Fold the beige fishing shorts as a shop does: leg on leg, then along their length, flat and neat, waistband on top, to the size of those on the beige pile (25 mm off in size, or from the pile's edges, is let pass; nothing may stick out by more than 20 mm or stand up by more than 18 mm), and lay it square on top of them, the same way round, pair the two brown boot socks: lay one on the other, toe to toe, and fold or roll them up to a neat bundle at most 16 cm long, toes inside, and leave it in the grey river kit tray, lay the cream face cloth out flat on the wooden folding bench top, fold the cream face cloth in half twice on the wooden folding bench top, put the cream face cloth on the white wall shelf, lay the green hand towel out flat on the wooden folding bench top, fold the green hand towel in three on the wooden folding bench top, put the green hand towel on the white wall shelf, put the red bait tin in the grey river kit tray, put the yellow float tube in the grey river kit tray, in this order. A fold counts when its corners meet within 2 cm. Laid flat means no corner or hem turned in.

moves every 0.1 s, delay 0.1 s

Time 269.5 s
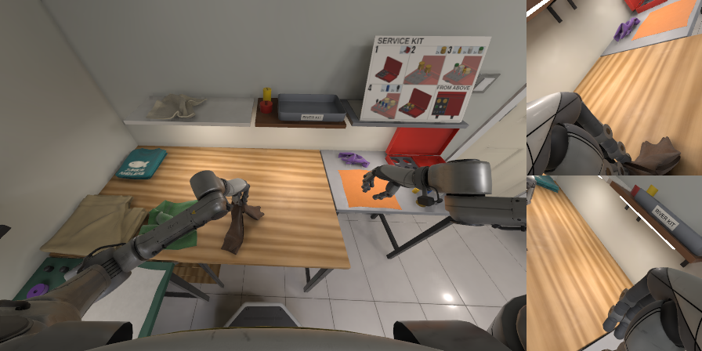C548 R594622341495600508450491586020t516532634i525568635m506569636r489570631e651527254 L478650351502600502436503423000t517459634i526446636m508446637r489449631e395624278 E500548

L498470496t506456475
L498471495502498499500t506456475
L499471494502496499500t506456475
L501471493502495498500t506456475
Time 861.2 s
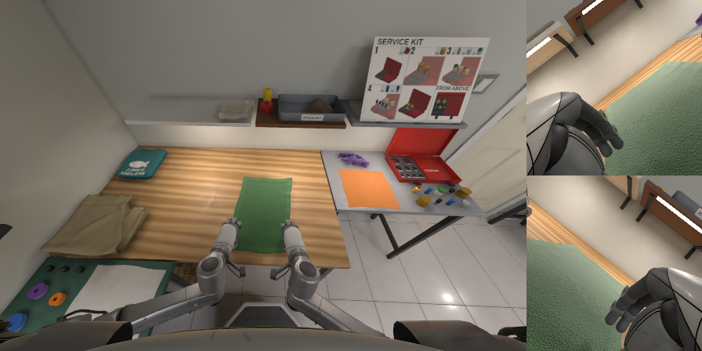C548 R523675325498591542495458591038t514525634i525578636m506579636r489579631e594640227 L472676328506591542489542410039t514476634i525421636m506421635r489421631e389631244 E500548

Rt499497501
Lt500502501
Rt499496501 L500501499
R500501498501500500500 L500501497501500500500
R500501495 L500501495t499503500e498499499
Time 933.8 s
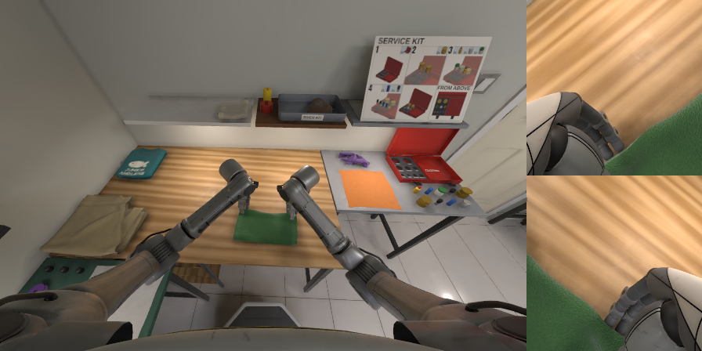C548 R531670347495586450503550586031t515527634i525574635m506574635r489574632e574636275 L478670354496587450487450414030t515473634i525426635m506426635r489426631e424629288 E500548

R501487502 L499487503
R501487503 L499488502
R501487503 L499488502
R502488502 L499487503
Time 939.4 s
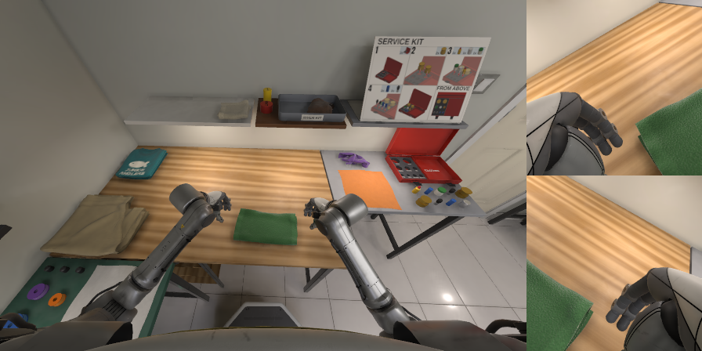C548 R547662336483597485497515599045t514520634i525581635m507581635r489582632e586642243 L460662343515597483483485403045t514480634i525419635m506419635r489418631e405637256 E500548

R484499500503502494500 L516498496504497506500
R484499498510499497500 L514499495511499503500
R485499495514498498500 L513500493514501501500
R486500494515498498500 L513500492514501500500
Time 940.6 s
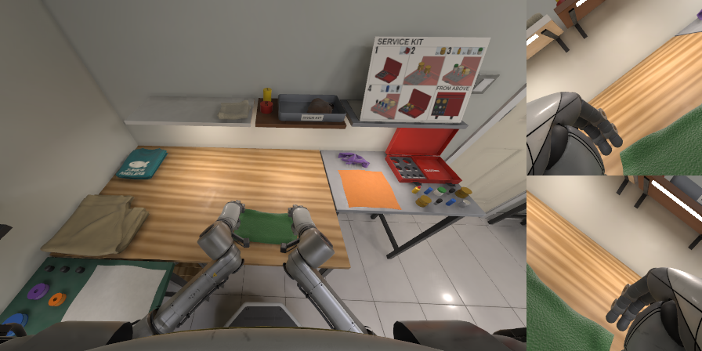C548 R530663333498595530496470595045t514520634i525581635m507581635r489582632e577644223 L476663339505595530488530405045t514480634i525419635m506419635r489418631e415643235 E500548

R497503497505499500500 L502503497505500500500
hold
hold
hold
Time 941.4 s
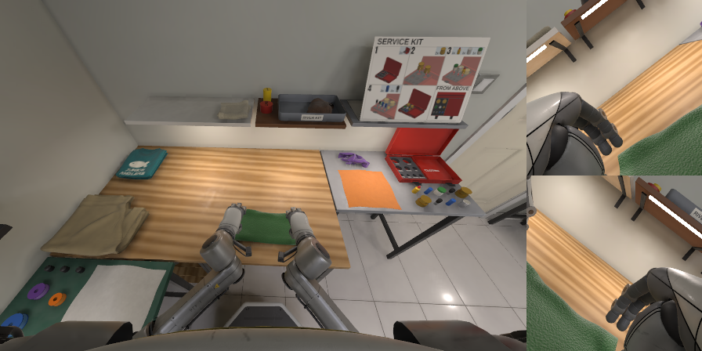C548 R528664333498593537495463593045t514520634i525581635m507581635r489582632e576643218 L477665338505593537488538408045t514480634i525419635m506419635r489418631e413642232 E500548

Le464484537
Le469483535
hold
Le493496509
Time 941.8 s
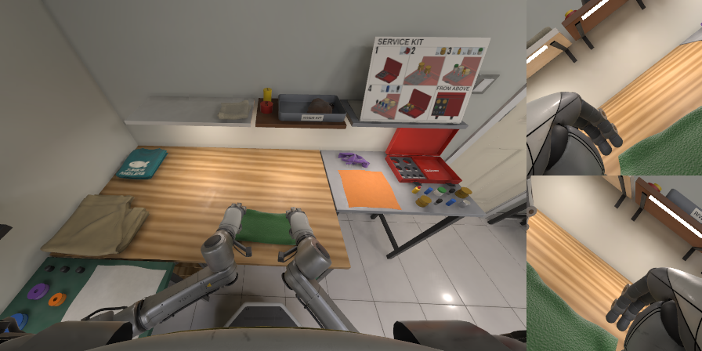C548 R528665332498593537495463593045t514520634i525581635m507581635r489582632e577643217 L477665337504592538488538408045t514480634i525419635m506419635r489418631e399636246 E500548

hold
hold
hold
Re507500505
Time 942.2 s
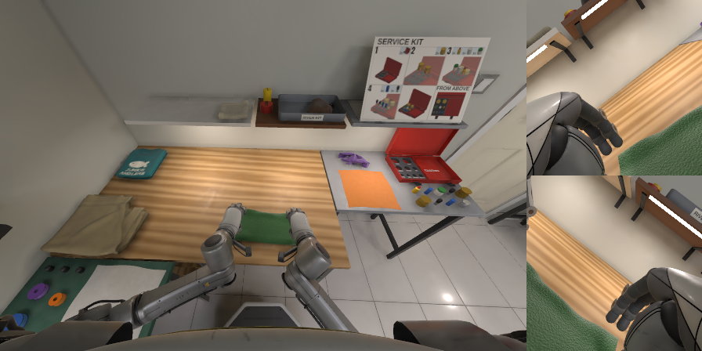C548 R528664332498593537495463593045t514520634i525581635m507581635r489582632e577643218 L477665337505593537488538408045t514480634i525419635m506419635r489418631e397635249 E500548

Re523498515
Re536495526
Re541492531
Re539490534
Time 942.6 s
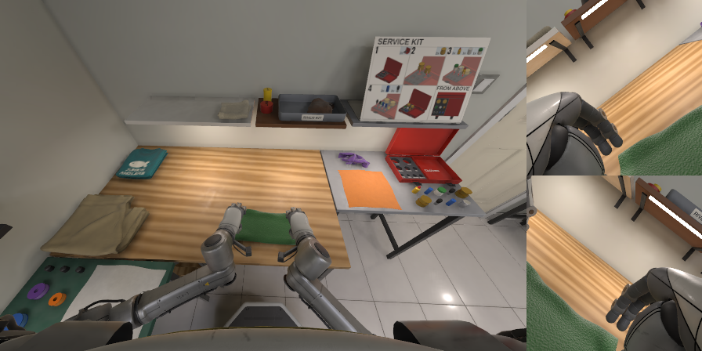C548 R528664333498593538495462593045t514520634i525581635m507581635r489582632e585642223 L477664338505593537488538408045t514480634i525419635m506419635r489418631e397635249 E500548

Re534488533
Re521492522
hold
hold
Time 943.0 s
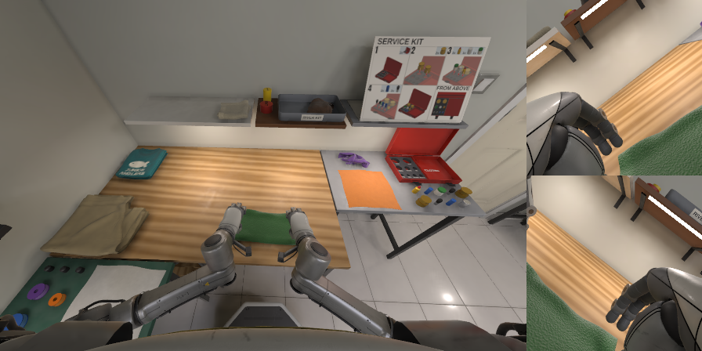C548 R528664332498593538495462592045t514520634i525581635m507581635r489582632e598638235 L477664337505593537488538408045t514480634i525419635m506419635r489418631e397635248 E500548

hold
R500499499
R500500499 L500500499
R500503498 L500503498
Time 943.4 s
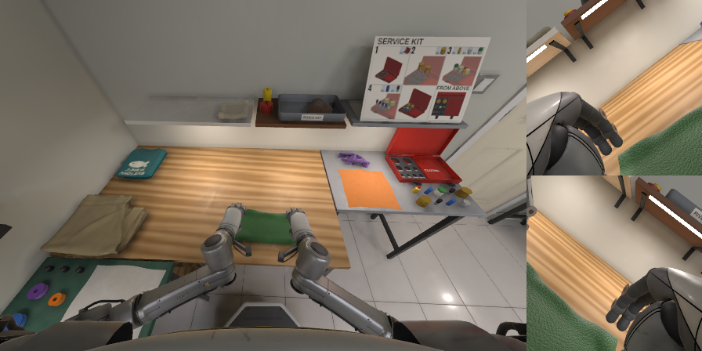C548 R528664332498593537495463593045t514520634i525581635m507581635r489582632e598638235 L477664337505593537488538408045t514480634i525419635m506419635r489418631e397635249 E500548

R500506498501500500500 L500506498501500500500
R500509498 L500509497
R499511497501500500500 L501510497501501499500
R499510497502500500500 L501510497502501499500
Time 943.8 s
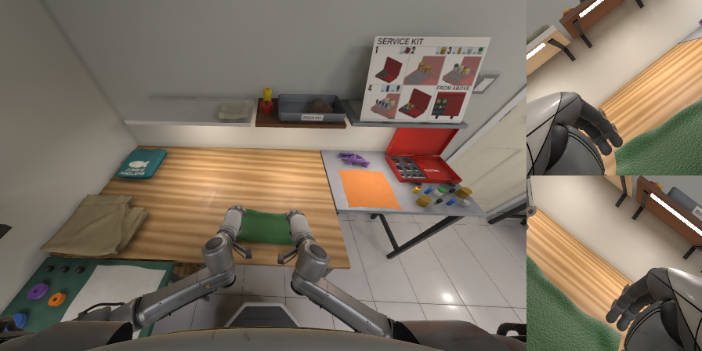C548 R528667332498592538495462592045t514520634i525581635m507581635r489582632e598638234 L477668337505592538488538408045t514480634i525419635m506419635r489418631e397636247 E500548

R500509498 L500510498502500500500
R500507499 L500508498
R500507499501500500500 L500507499501500500500
R500506499e501499500 L500506500
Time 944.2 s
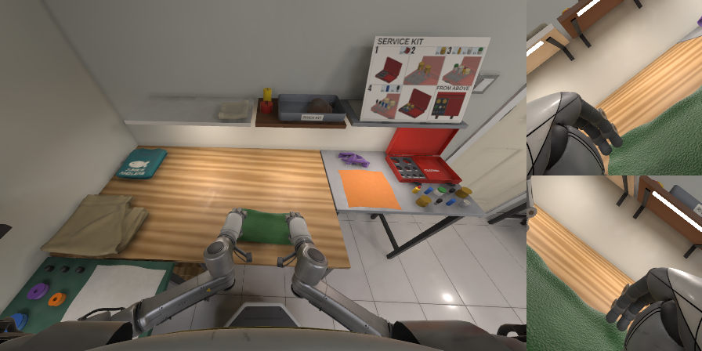C548 R528671332498592540495460592045t514520634i525581635m507581635r489582632e597639232 L477672336505592540488540409045t514480634i525419635m506419635r489418631e398636245 E500548

R500506499 L499506499
R500505499 L500504499
R500503499 L500503499
R500502499 L500502499
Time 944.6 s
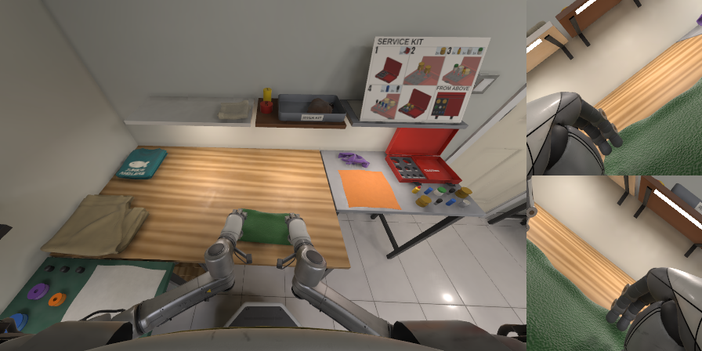C548 R528674332498591540495460591044t514521634i525581635m507581635r489582632e597639231 L477674336505591540488541409045t514480634i525419635m506419635r489418631e399637244 E500548

L500502499
hold
hold
R499501498t500498500 L500500498
R499501496501500501500 L499500495
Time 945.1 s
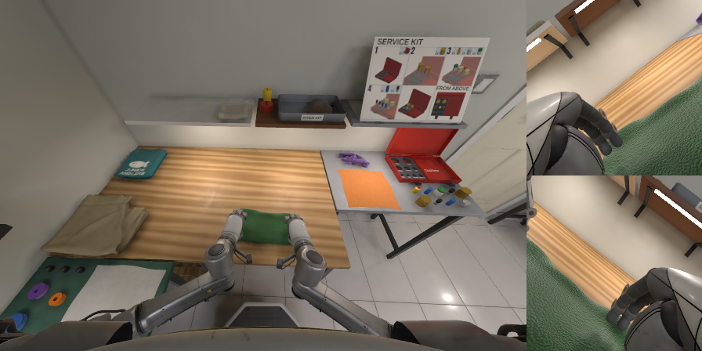C548 R528674332498592540495460591044t514521634i525581635m507581635r489582632e597639231 L477675336505591540488541409044t514479634i525419635m506419635r489418631e399637244 E500548

R499501492 L499500492501500500500t500502500e497499495
R500501490501500500500t499497501 L499500489e497499493
R499500489502500500500t499496501 L499500488502500499500t499504500e497500491
R499500489t499495501 L499500489e498500491
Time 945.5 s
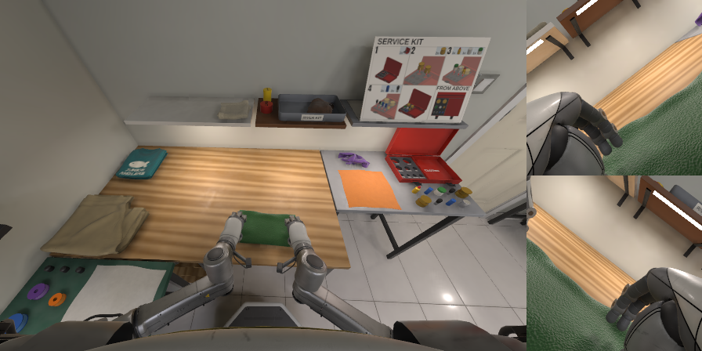C548 R528674329497591541495459591042t514523634i525581635m507581635r489582632e597638229 L476675333505591541488541410042t514477634i525419635m506419635r489418631e398636242 E500548

R500500489501500500500t499494500 L500500489501500500500t499505501e498499491
R500500490501500500500 L500500488501500500500e499499491
R499500490t499494500 L500500488t499505501
R499500490502500500500t499494501 L499500489501500500500
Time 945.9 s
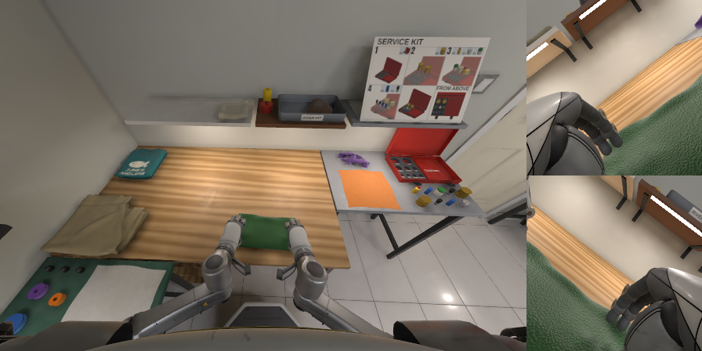C548 R527674325497590543495457590043t514522634i525581635m507581635r489582632e598638225 L476674329506590543488543411043t514478634i525419635m506419635r489418631e397636238 E500548

R499501489 L499500489502500500500t499505500
R500501489t499494501 L499500488t499505500
R500500489501500500500 L500501488501500499500
R499501489502500500500 L500501488501500499500t499505500
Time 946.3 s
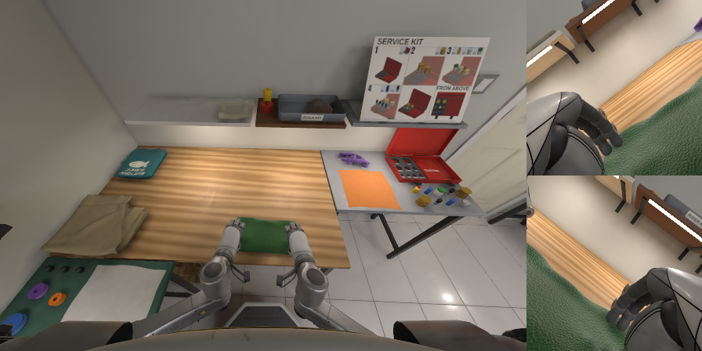C548 R527674321497590544495455589044t514521634i525581635m507581635r489582632e598638221 L476674325506589545488545411044t514479634i525419635m506419635r489418631e396636234 E500548

R499501490e502498493 L499500489
R499501490501500500500e503498494 L499500489501500500500t499506501
R500501489501500500500t499493500e502498493 L499500488502500500500
R500501489501500500500 L499500488
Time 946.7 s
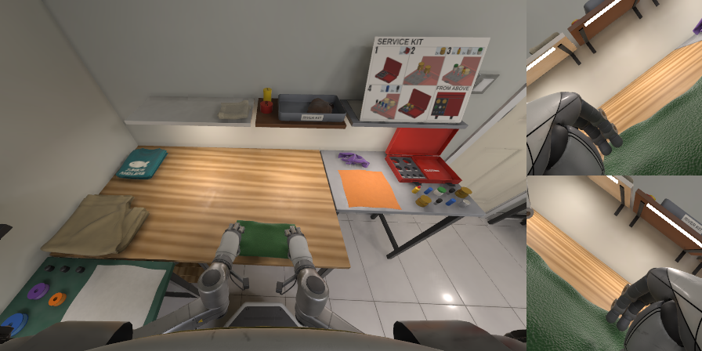C548 R526674317497589546495454588044t514521634i525581635m507581635r489582632e598637218 L475674321506589546489546412045t514480634i525419635m506419635r489418631e395635230 E500548

R500501489501500500500 L499501488501500500500
R500501489502500500500 L499501488501500500500
R500501489 L499500489e496497493
R500501489501500500500 L500500489501500500500e496497494
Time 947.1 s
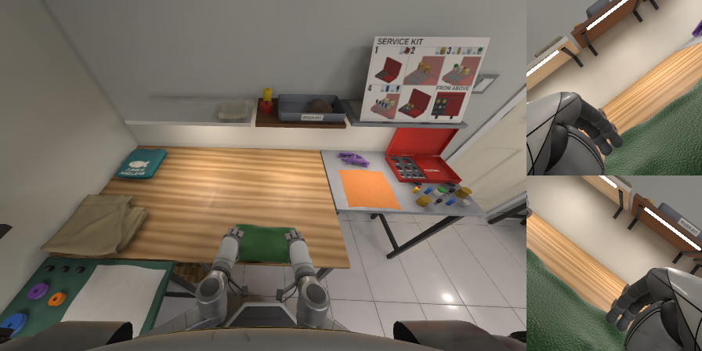C548 R526674313497588548495452587045t514520634i525581635m507581635r489582632e598636214 L475674316506588547488548413044t514479634i525419635m506419635r489418631e395634225 E500548

R499501490501500500500 L500501489502500500500
R499501490501500500500 L499501488t499505500
R500501489501500500500 L499501488501500499500
R500501489501500500500 L499501489501500499500
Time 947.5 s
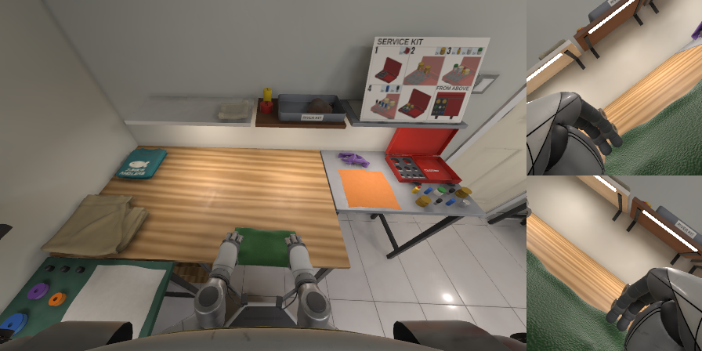C548 R526673309497587549495451587045t514520634i525581635m507581635r489582632e599635211 L475674312506587549489549414045t514480634i525419635m506419635r489418631e394633222 E500548

R499501490502500500500 L499501489501500500500
R499501490 L499501489501500500500
R500501491501500500500t499495500 L500501491501500500500
R500501494 L500501493501500500500
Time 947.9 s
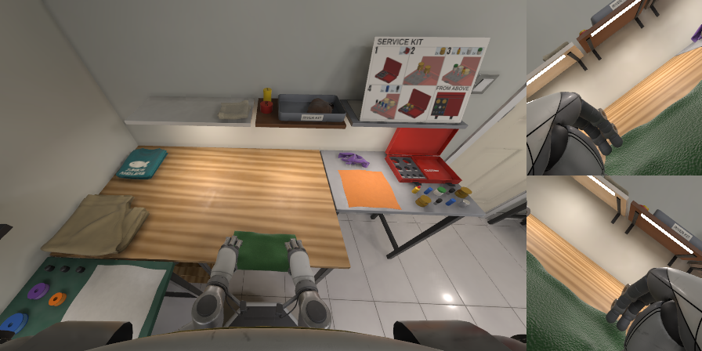C548 R526673305497586551495449586045t514520634i525581635m507581635r489582632e599634208 L474674308507586550489551415044t514479634i525419635m506419635r489418631e393632219 E500548

R500501497
hold
Rt499497501 Lt499505500
hold
Rt499495500i500503500m500503500r500503500 L500500499t499507500i500498500m500498500r500498500
R500498500t499491500i500506500m500507500r500506500 L500497499t498511499i500494500m500494500r500494500
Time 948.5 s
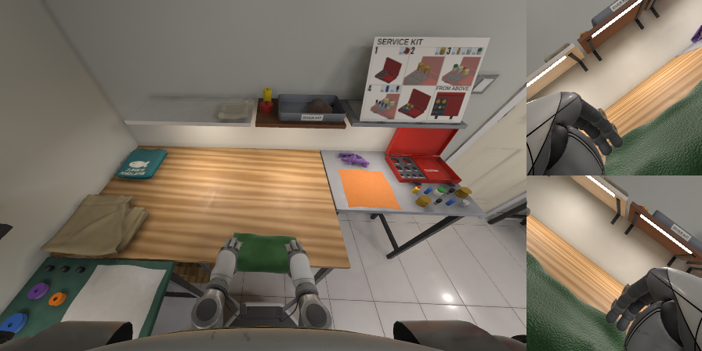C548 R526673304497586551495449586047t513518634i525581635m507581635r489582632e599633207 L474674307507586551489551415046t513481634i525419635m506419635r489418631e393632218 E500548

R500494500501500500500t498486499i500509500m500510500r500509500 L500494500t498515499i500491500m500491500r500491500
R500489498503500500500t498486499i500509500m500509500r500509500 L500489499503500500500t498515499i500491500m500491500r500491500
R500487496505500500500m500505500e505497499 L501486496505500499500t499506500e496497499
R500489493507500501500t500501500 L501488493507500499500t500497501
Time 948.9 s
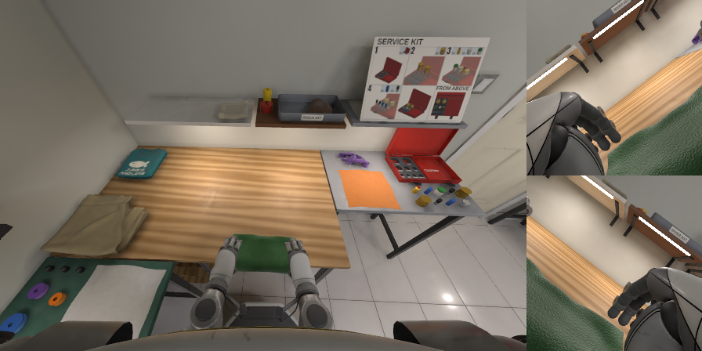C548 R525671304497585552495447585069t511506634i525590635m507591635r489591632e599633206 L474671306507585552489552416069t511495633i525410635m507410635r489410631e392632217 E500548

R500493490508500501500t501505500 L500493491509500499500t501494501
R499497486509501500500t501506500 L499498487510500499500
R498499483510501500500 L499500484510499499500t500497500
R498500482511500501500 L499501482510499499500
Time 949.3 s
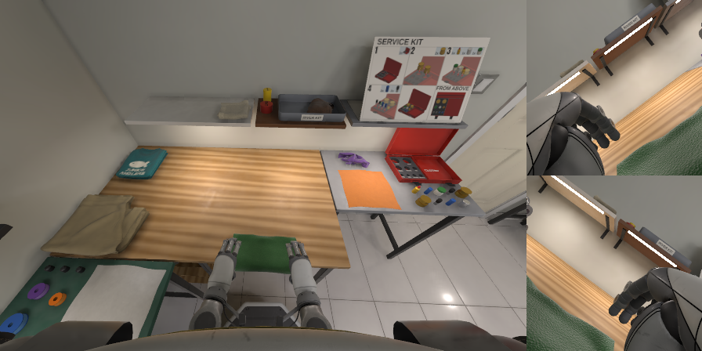C548 R525667300497577563496437577069t512508633i525593635m507593635r489594632e601631203 L474668302508577563490564424068t512492634i525408635m507408635r489407631e390630214 E500548

R499501481511500501500 L499501482510500498500t500499500
R499502482510500501500 L499501483510500498500
R499502484510500501500 L499501484510500499500
R500502488510501500500 L499502488509499499500
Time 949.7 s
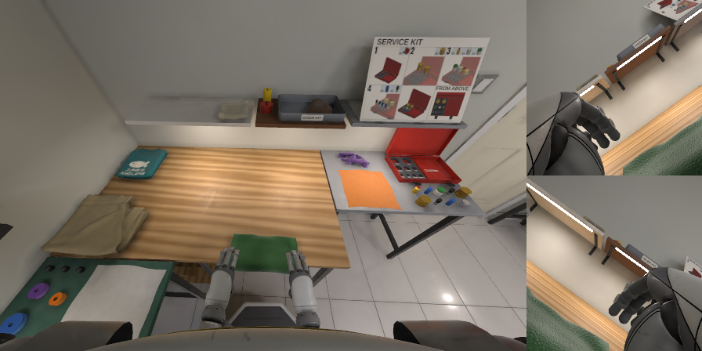C548 R524667292496566575497425566068t512509633i525593635m507593635r489594632e603630203 L474667295509566574492575434067t512491634i525408635m507408635r489407631e389629212 E500548

R500503491509501500500 L499504492509499499500
R500507494508501500500 L499507494509499499500
R500510495508500500500 L500510495508500499500
R499514496508500500500 L500513495508500499500
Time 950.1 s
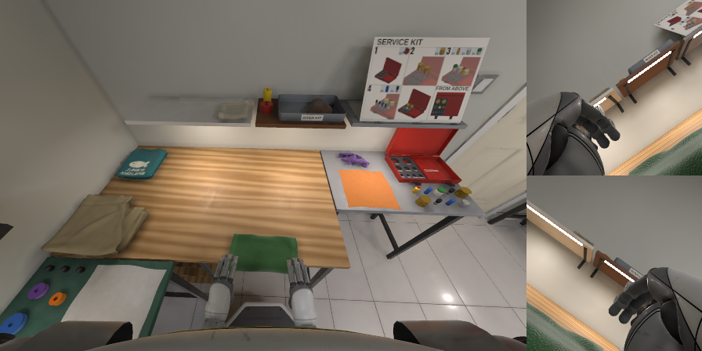C548 R525668289497557582498418557068t512509633i525593635m507593635r489594632e602631204 L473669292509557582494582444067t512491634i525408635m507408635r489407631e390629213 E500548

R500517496508500500500 L500516496508499499500
R500519496508501500500 L500519497508499500500
R500520497508501501500 L500520497508499500500
R500517498506500500500 L499518498506500499500
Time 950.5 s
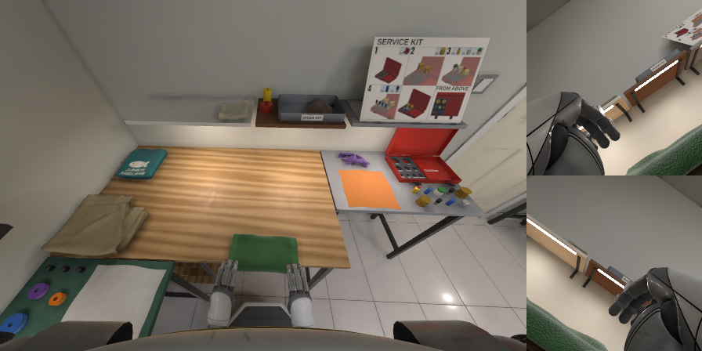C548 R524675287498546589499411546068t512509633i525593635m507593635r489594632e599634208 L473675291509546589495589455067t512491634i525408635m507408635r489407631e395633215 E500548

R500513499504500500500 L500513500504500499500
L500507500
R500502500
hold
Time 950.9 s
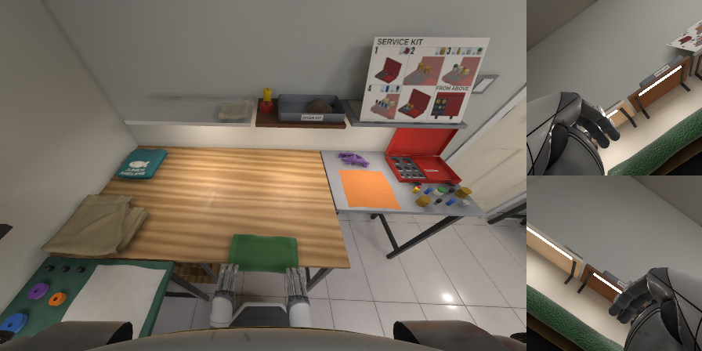C548 R524680287498539592499408539068t512509633i525593635m507593635r489594632e595636210 L473680290509539592497592461067t512491634i525408635m507408635r489407631e399635218 E500548

hold
L500500500
hold
R501500501
R501501501 L500500501
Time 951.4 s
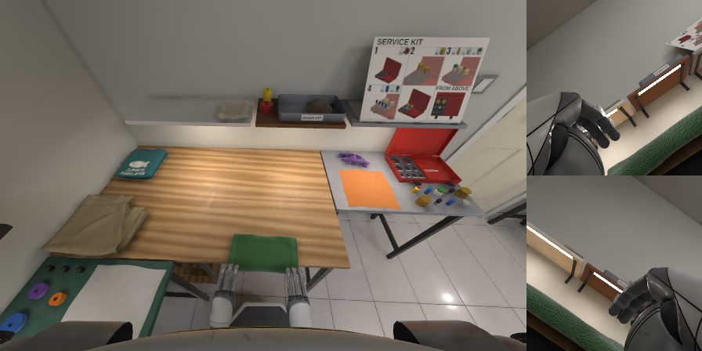C548 R524680287498540592499408540068t512509633i525593635m507593635r489594632e595636210 L473680290509539591496592461067t512491634i525408635m507408635r489407631e399635217 E500548

hold
hold
hold
R500500505 L501501505
R501501511 L501501510
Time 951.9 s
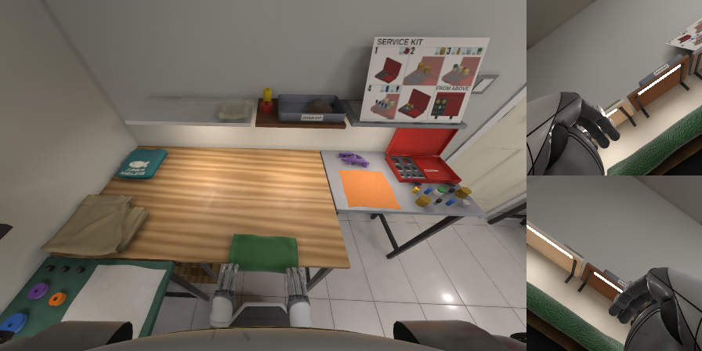C548 R525681287498540592499408540068t512509633i525593635m507593635r489594632e595636211 L473681291509539591496592461067t512491634i525408635m507408635r489407631e399635218 E500548

R501502514 L501501512
R501501513 L501501512
R501500510 L501501510
R501499508 L501499508
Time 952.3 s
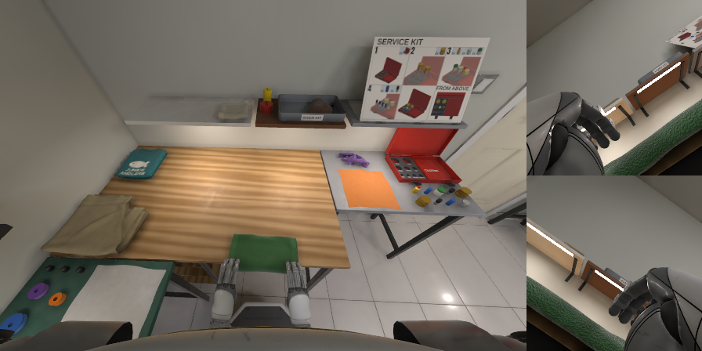C548 R525681293498539592499408539068t512509633i525593635m507593635r489594632e595637213 L473681296509539591496592461067t512491634i525408635m507408635r489407631e400636220 E500548

R501499507 L501499507
R501499507 L501499507
R501499507 L501499507
R501498506 L501498506
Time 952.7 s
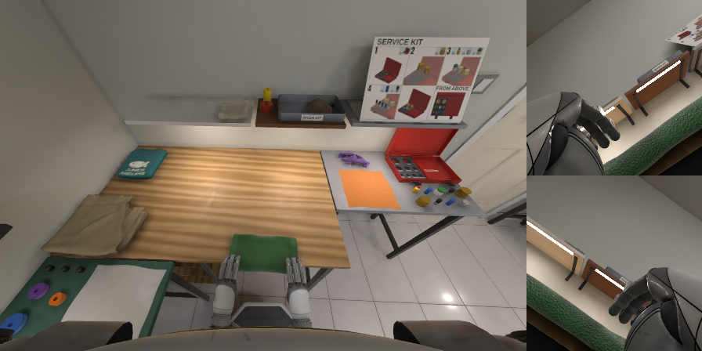C548 R525681296498540592499408540068t512509633i525593635m507593635r489594632e595638215 L474681299509539591496592461067t512491634i525408635m507408635r489407631e400637222 E500548

R500496504 L500495504
R500493501 L500493501
R500492499 L500492499
R500492499 L500492498
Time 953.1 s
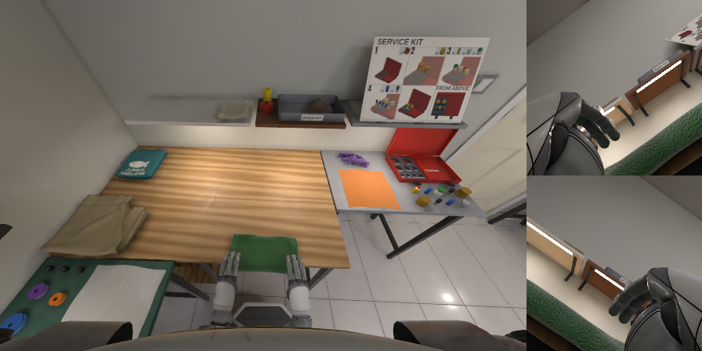C548 R526679297498540592499408540068t512509633i525593635m507593635r489594632e596637216 L474679300509540591496592461067t512491634i525408635m507408635r489407631e399636223 E500548

R500493499 L500493499
R500494499 L500495499
R500495499 L500495499
R500495499 L500495499500500500500
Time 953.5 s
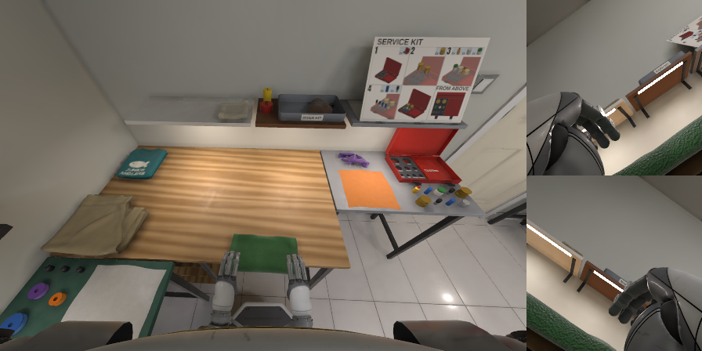C548 R525676297498540592499408540068t512509633i525593635m507593635r489594632e597637215 L474677300509540591496592460067t512491634i525408635m507408635r489407631e398636222 E500548

R500495499499500500500 L500495499499500500500
R500495499 L500495499
hold
hold
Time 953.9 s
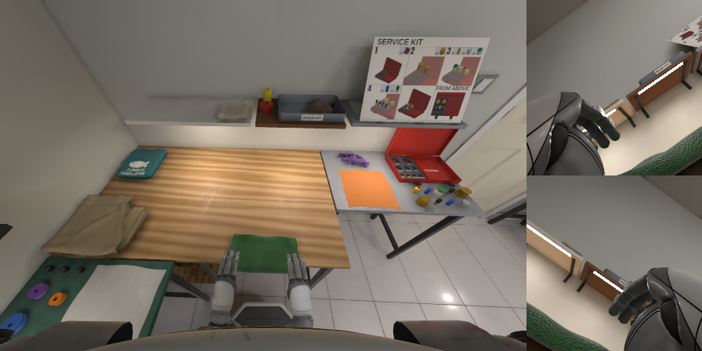C548 R525674297498541591499409541068t512509633i525593635m507593635r489594632e598636214 L474675300509541591496591460067t512491634i525408635m507408635r489407631e397635222 E500548

L500499500
hold
Rt500503501i500498500m500498500r500499500 Lt500499500i500502500m500502500r500502500
R500500499t501506501i500495500m500495500r500496500 L500501499t501496500i500505500m500505500r500505500
R500501498i500495500 L500502498i500505500
R500502498t501504500i500495500m500495500r500495500 L500502498t501496500i500505500m500505500r500505500
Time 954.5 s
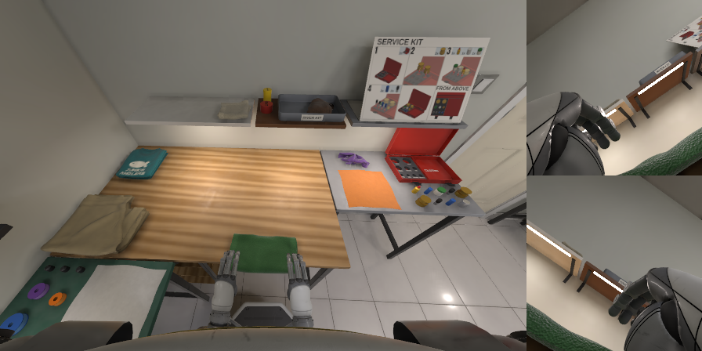C548 R525675297498541591499409541063t512512634i525591635m507591635r489592632e598636214 L474675300509541591496591460064t512490634i525410635m507410635r489409631e397635222 E500548

R500503498t501503500i500495500m500495500r500495500 L500502498t501496500i500505500m500505500r500505500
R500502498t501503500i500495500m500495500r500495500 L500502498t501496500i500505500m500505500r500505500
R500502498t501504500i500495500m500495500r500495500 L500502499t501496500i500505500m500505500r500505500
R500502498t501504500i500495500m500495500r500495500 L500502499t501496500i500505500m500505500r500505500
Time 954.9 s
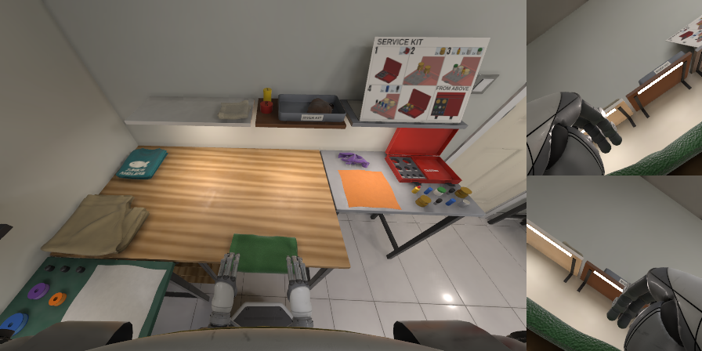C548 R525676296498541591499409541052t513516634i525584635m507584635r489586632e597636214 L474676299509540591496591460052t513485634i525416635m506416635r489416631e397635222 E500548

R500502499t501504500i500495500m500495500r500494500 L500502498t501496500i500505500m500505500r500505500
R501502499t501504500i500495500m500495500r500494500 L500502498t501496500i500505500m500505500r500505500
R501502498t501504500i500495500m500495500r500494499 L500502498t501496500i500505500m500505500r500505500
R500502498t501504500i500495500m500495500r500494500 L500502498t501496500i500505500m500505500r500505500
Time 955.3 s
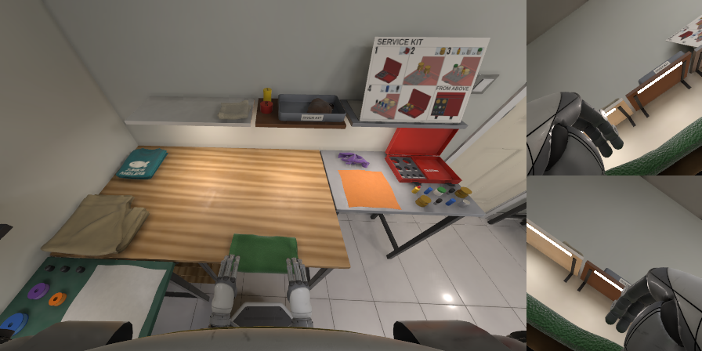C548 R525677296498541591499409541041t514521634i525578635m506578635r489579632e597636214 L474677298509540591496591460041t514480634i525423635m506422635r489422631e398635221 E500548

R500502498t501504500i500495500m500495500r500494500 L500502498t501496500i500505500m500505500r500505500
R500502498t501504500i500495500m500495500r500495500 L500502498t501496500i500505500m500505500r500505500
R500502498t501505500i500495500m500495500r500494500 L500502499t501496500i500505500m500505500r500505500
R500502499t501505500i500495500m500495500r500494500 L500502499t501496500i500505500m500505500r500505500
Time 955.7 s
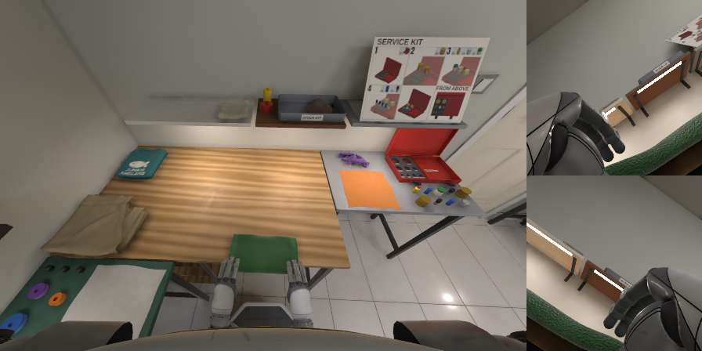C548 R526678295498541591499409540030t514526634i525572635m506571635r489571632e597637214 L474678298509540591496591460030t514475634i525429635m506429635r489428631e398636221 E500548

R500502499t501505500i500495500m500495500r500495500 L500502498t501496500i500505500m500505500r500505500
R500501498499500500500t501505500i500495500m500495500r500494500 Lt501496500i500505500m500505500r500505500
Rt501504500i500495500m500495500r500494500 L500500498499500501500t501496500i500505500m500505500r500506500
R500500498499500500500t501505500i500495500m500495500r500494500 Lt501496500i500505500m500505500r500506500
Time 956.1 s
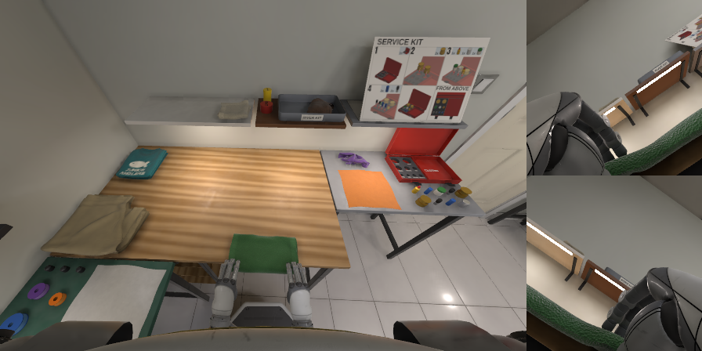C548 R525679295498541591499409541018t515532634i525565636m506565635r489565632e597637214 L474679297509540591496591460019t515470634i525435635m506435635r489435632e398636221 E500548

R500500499499500500500t501505500i500495500m500495500r500494500 L500500498498500500500t501496500i500505500m500505500r500506500
R500500499499500500500t501505500i500494500m500495500r500494500 Lt501496500i500505500m500505500r500506500
R500500498499500500500t501505500i500494500m500494500r500494500 L500500498499500500500t501496500i500506500m500506500r500506500
R500500498499500500500t501506500i500493499m500493499r500494499 L500500499499500500500t501495500i500506499m500506499r500506500
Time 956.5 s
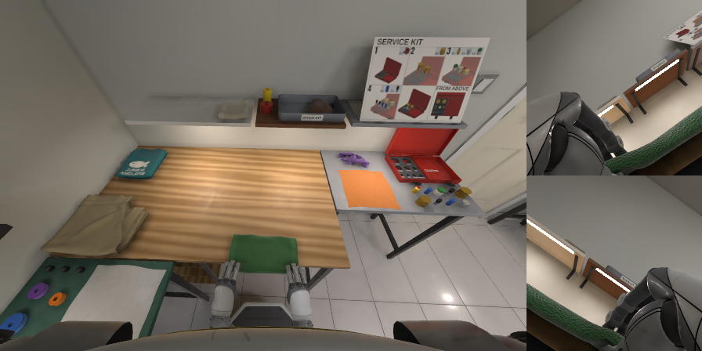C548 R525679294498542591499409542008t516536635i525560636m507560636r489557632e597636213 L474679297509543590496590458009t516466634i525441636m506441636r489442632e398635220 E500548

R500499498499500500500t501507499i499492498m500492498 L500500499t501495500i499507499m500507499
Rt501512497i498492497m500494497 Lt501493500r500503499
Rt504529489i496483493m499489494 Lt502481494i497511496m499507496
Rt506543478i494475488m498485491 Lt505464485i494520491m499512493
